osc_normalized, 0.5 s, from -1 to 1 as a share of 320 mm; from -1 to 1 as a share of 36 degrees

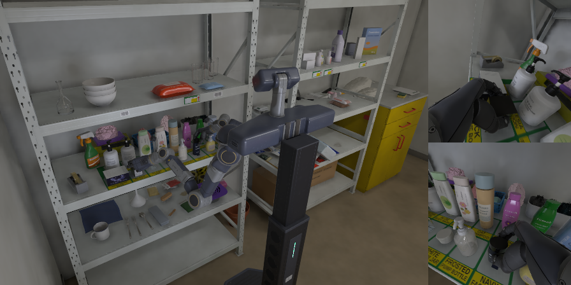R 611 75 79, 0 52 -85, 100 4 3, 23, tips 15 28 124, 23 65 125, 6 67 125, -10 43 56, -22 41 51. L 609 476 69, 81 2 -59, 2 -100 -1, 38, tips 15 -19 125, 24 -73 125, 7 -72 125, -10 -41 62, -21 -40 56. Base. Camera -796 875 942, 74 -49 -47, -55 -83 0

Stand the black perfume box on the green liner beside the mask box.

[-0.003, 0.001, -0.014, 0.000, 0.000, 0.000, 0.83, 0.000, 0.000, 0.000, 0.000, 0.000, 0.000, 0.000, 0.000, 0.000, 0.000, 0.000, 0.000, 0.000, 0.000, 0.000, -0.001, 0.001, -0.008, 0.000, 0.000, 0.000, 0.51, 0.000, 0.000, 0.000, 0.000, 0.000, 0.000, 0.000, 0.000, 0.000, 0.000, 0.000, 0.000, 0.000, 0.000, 0.000, 0.000, 0.000, 0.000]
